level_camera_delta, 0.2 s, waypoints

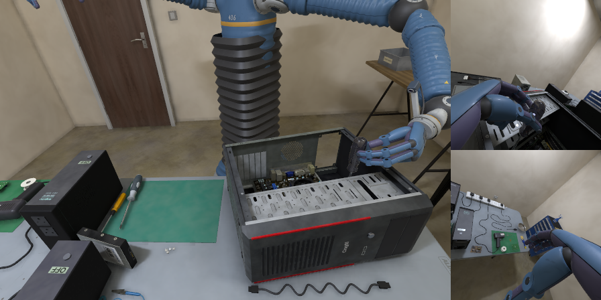R -558 -28 946, 0 100 1, -76 0 -65, 116, tips 15 -27 139, 23 111 142, 6 111 142, -11 112 137. L 303 358 493, -93 33 15, 17 5 98, 28, tips 14 -19 145, 23 -62 142, 7 -61 141, -10 -36 58. Camera 598, -5 55 83, 100 9 0

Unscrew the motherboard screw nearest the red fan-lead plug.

R501499501500500500500 L501499500500503500485t503485500i499509497m500507497r500500500
